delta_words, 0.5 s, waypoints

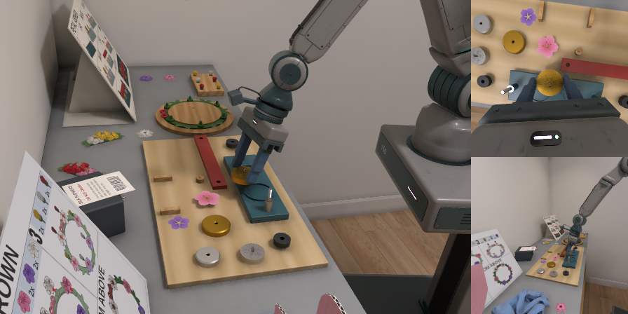R 54 512 832, -31 94 -16, -46 0 89, 55. Camera 586, 3 50 86, 100 -7 0

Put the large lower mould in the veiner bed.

R right 33 down 9 near 18 cw 4 close 8
